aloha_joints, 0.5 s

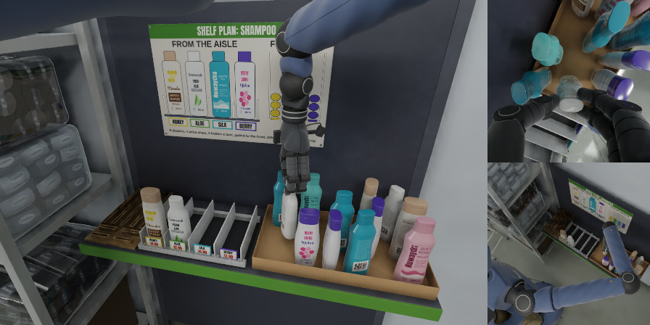R joints 104 48 -123 103 -67 4 -61, 749 -365 200, 0 0 -100, -91 -40 0, 24, tips 0 -24 176, 15 23 177, -15 23 178. Torso joints 908. Base. Camera 59 -416 605, 87 22 -45, 24 -97 -2
[1.814, 0.843, -2.138, 1.789, -1.166, 0.071, -1.071, 0.16, 0.000, -0.024, 0.176, 0.015, 0.023, 0.177, -0.015, 0.023, 0.178, 0.908, 0.000, 0.000, 0.000]

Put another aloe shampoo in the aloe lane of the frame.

[1.810, 0.762, -1.992, 1.873, -1.285, 0.087, -0.274, 0.06, 0.000, 0.004, 0.164, 0.015, 0.001, 0.170, -0.015, -0.001, 0.169, 0.908, 0.000, 0.000, 0.000]
